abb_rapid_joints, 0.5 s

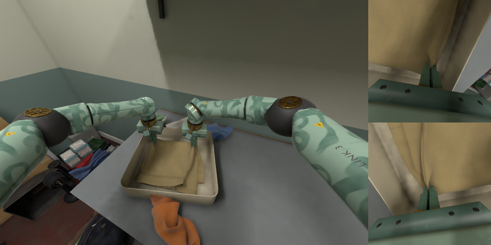R joints 99 5 -118 61 -96 80 -144, 562 -47 71, -1 0 -100, 12 99 0, 3. L joints 93 21 -105 65 121 -88 62, 582 158 71, -2 -1 -100, 11 99 -1, 4. Torso joints 330. Base. Head 0 40. Camera 154 0 556, 77 0 -64, 0 -100 0
T_ROB_R: MoveAbsJ [98.7,4.8,-117.7,60.7,-96.4,79.9,-143.9], vmax, fine, tool0;
T_ROB_R: g_MoveTo 2.7;
T_ROB_L: MoveAbsJ [93.1,21.2,-105.3,64.5,120.7,-87.6,62.4], vmax, fine, tool0;
T_ROB_L: g_MoveTo 3.6;
Set_torso [330.3];
Set_base [0.0,0.0,0.0];
Set_head [0.1,40.0];

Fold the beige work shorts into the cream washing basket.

T_ROB_R: MoveAbsJ [95.9,1.5,-117.8,50.5,-95.7,80.1,-150.1], vmax, fine, tool0;
T_ROB_R: g_MoveTo 1.4;
T_ROB_L: MoveAbsJ [90.6,16.8,-103.7,54.2,119.7,-86.7,56.7], vmax, fine, tool0;
T_ROB_L: g_MoveTo 0.4;
